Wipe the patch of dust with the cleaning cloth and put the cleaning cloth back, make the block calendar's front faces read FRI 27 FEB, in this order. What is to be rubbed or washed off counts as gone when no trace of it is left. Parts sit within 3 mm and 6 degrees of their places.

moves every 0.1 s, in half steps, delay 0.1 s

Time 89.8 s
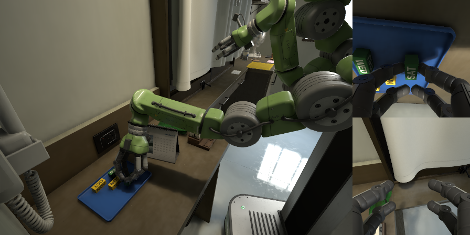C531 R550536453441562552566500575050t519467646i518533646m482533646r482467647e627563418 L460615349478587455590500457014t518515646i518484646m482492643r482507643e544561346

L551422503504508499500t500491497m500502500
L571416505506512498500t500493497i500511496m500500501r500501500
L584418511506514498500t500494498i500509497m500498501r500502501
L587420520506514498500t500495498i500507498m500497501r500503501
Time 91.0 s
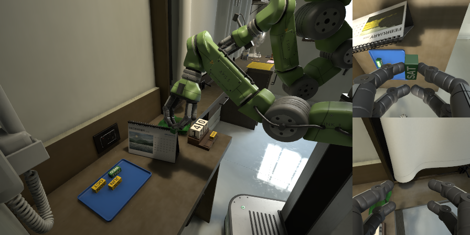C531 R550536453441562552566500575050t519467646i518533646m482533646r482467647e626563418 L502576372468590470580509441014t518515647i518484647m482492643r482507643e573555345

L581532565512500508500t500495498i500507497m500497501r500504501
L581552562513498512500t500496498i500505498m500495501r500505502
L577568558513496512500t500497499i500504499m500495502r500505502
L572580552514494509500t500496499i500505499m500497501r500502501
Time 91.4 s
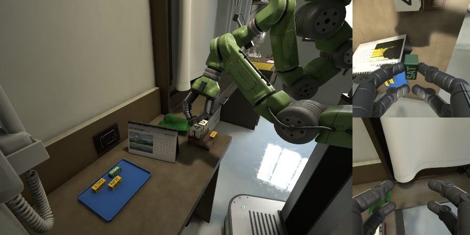C531 R550536453441562552566500575050t519467646i518533646m482533646r482467647e626563418 L518581386462590477579520442015t518515647i518484646m482490644r482510644e582561345

L568586544511490509500t500493498i500510497m500503499r500497499
L568590536504484510500
L559582525499486508500r500496499
L536566514500490506500t500494498i500508497m500501500r500499500
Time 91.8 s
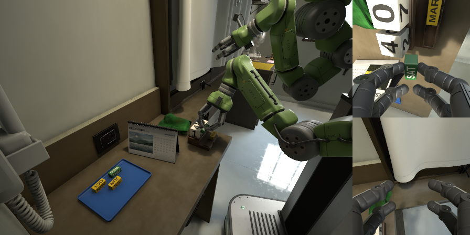C531 R550536453441562552566500575050t519467646i518533646m482533646r482467647e626563418 L532598395456588480581529449015t518515647i518484647m482490644r482510644e589574344

L517544504t500495498i500507498m500498501r500502501
L506520500500498500500t500496498i500506498m500497501r500504501
Lt500497499i500505498m500496501r500504501
Li500504499m500496501r500503501
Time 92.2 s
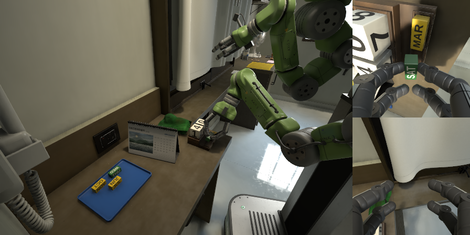C531 R550536453441562552566500575050t519467646i518533646m482533646r482467647e626563418 L537608397455586477583531453015t518515647i518484647m482489645r482510645e591579344

Lt500495499i500506498m500499500r500500501
L500500497t500494498i500509497m500503499r500497499
L500504497498502501500
L503508497t500495498i500507498m500501500r500499499
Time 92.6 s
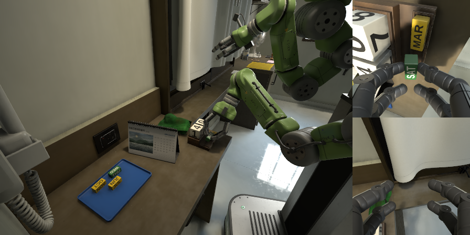C531 R550536453441562552566500575050t519467646i518533646m482533646r482467647e626563418 L537608397455586477583531453015t518515647i518484647m482487645r482512645e591579344

L503510497498502501500t500496499i500506498m500499501r500502501
L503512497498502501500t500497499i500505498m500497501r500503501
L502510499i500504499m500497501r500503501
L500510500t500497499
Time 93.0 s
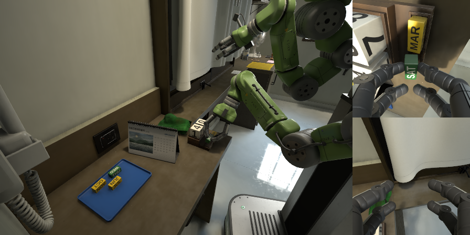C531 R550536453441562552566500575050t519467646i518533646m482533646r482467647e626563418 L537610397454585477582531451015t518515647i518484647m482488645r482512645e592579343

L499510498m500498501r500502501
L500508494t500498499i500504499
L502502490
L505500488
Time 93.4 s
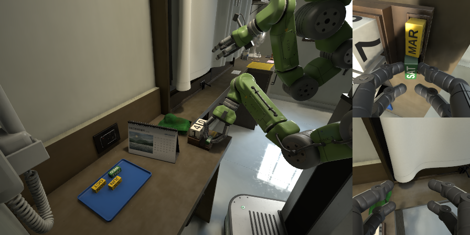C531 R550536453441562552566500575050t519467646i518533646m482533646r482467647e626563418 L537613397453585476582531451016t518515647i518483647m482485646r482514646e592580343

L505500490498500501500t500497499
L503502495495500504500i500505499m500501500r500499500
L503504500492500507500i500505498r500499499
L503506503490500506500t500497499
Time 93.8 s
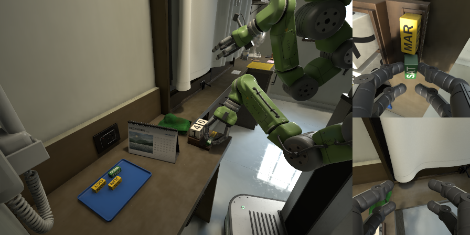C531 R550536453441562552566500575050t519467646i518533646m482533646r482467647e626563418 L537613396452584475581531451016t518515647i518483647m482485646r482514646e593580341

L503504503490500506500
Lr500501500
L502500499m500500499r500500501
Lt500496498i500506498m500501499r500499500
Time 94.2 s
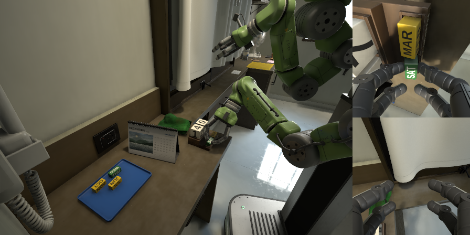C531 R550536453441562552566500575050t519467646i518533646m482533646r482467647e626563418 L537614396449581470580532449015t518515647i518483647m482486646r482513645e593580343

hold
Lt500496499
L502500499t500495498i500509497m500503499r500497498
Lt500493498i500511496m500505498r500495498
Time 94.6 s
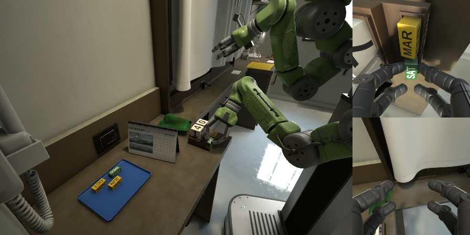C531 R550536453441562552566500575050t519467646i518533646m482533646r482467647e626563418 L537614396449581470580532449015t518515647i518484647m482487645r482512646e593580343

L500502497i500510497m500504499r500496499
Lt500494498r500498500
Lt500495498i500509497m500499500r500501500
Lt500496499i500507498m500497501r500503501
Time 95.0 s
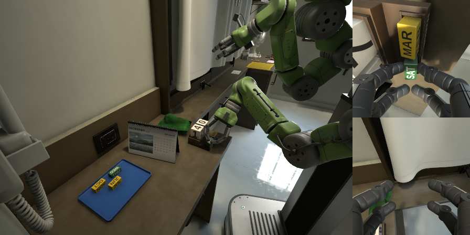C531 R550536453441562552566500575050t519467646i518533646m482533646r482467647e626563418 L537614396449581471580532449014t518514647i518484647m482491644r482508644e593580343

Lt500498499i500506498m500496501r500504501
L503500497i500505499m500496502r500504502
L505498496r500503501
L505500496t500496499i500507498m500501500r500499500
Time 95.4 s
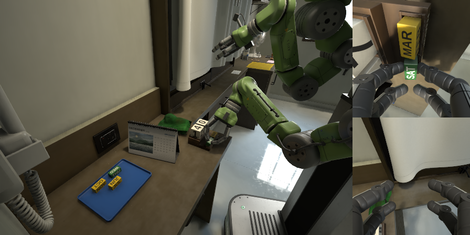C531 R550536453441562552566500575050t519467646i518533646m482533646r482467647e626563418 L538614396449581471580532449015t518515647i518483647m482487645r482512645e593580343

Li500508497
hold
hold
Lt500499500i500504499m500499500r500501500
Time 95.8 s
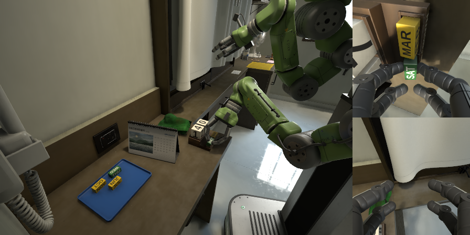C531 R550536453441562552566500575050t519467646i518533646m482533646r482467647e626563418 L538614396449581471580532449015t518514647i518483647m482488645r482511645e593580343

Lt500500499i500500501r500501500
Lt500501500i500499500r500502500
Lt500502500i500499500m500498500r500502500
Lt500503500i500498499m500497500r500503500
